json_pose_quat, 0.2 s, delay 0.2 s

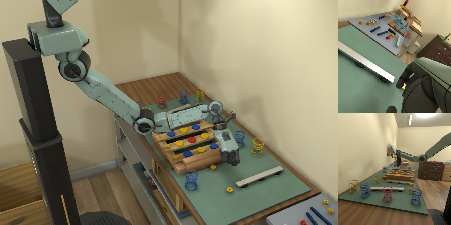R 598 -445 92, 0 0 -100, -22 -97 0, 27, tips 22 24 129, 22 88 130, 8 53 89, -13 48 80. Camera -312 -1288 1112, 48 71 -52, 83 -56 -1
{"arm": {"position": [0.598, -0.445, 0.092], "rotation": [0.002, -0.994, 0.113, 0.000], "gripper": 0.027, "thumb": [0.022, 0.024, 0.129], "index": [0.022, 0.088, 0.130], "middle": [0.008, 0.053, 0.089], "ring": [-0.013, 0.048, 0.080]}}

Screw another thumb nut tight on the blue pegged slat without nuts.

{"arm": {"position": [0.540, -0.516, 0.078], "rotation": [-0.001, -0.996, 0.088, 0.000], "index": [0.022, 0.089, 0.130], "ring": [-0.013, 0.048, 0.079]}}
